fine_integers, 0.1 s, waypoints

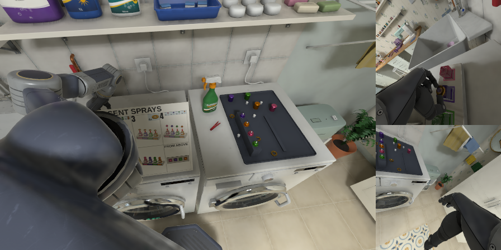R 344 -341 255, 0 0 -100, 100 0 0, 96, tips 15 -12 123, 21 106 124, 4 106 125, -13 107 122, -28 104 102. L 240 705 76, 0 0 -100, 89 -45 0, 11, tips 18 -29 107, 18 -64 108, 6 -45 65, -10 -42 57, -22 -41 52. Base. Head 39 52. Camera 91 49 676, 48 39 -79, 63 -78 0
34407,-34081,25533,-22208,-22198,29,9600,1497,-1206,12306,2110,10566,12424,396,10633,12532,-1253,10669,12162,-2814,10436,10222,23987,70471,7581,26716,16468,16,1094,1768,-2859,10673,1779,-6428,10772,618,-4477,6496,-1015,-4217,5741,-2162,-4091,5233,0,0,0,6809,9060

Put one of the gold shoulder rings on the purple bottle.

34384,-34079,25541,-22209,-22200,9,9600,1492,-1200,12307,2113,10562,12425,393,10631,12533,-1256,10666,12164,-2816,10434,10224,23963,70533,7423,26719,16476,21,809,1668,-2952,10579,1781,-6220,10658,620,-4476,6449,-1028,-4265,5700,-2132,-4140,5208,-12,11,2,6768,9058
